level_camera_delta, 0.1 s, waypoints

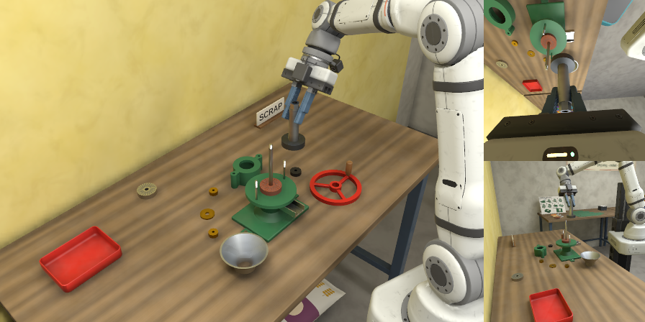R 96 574 921, -39 82 -43, 74 -1 -67, 24. Base. Camera 1709, -2 60 80, 100 3 0

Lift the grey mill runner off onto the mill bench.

R565568485500500499477 B501500500
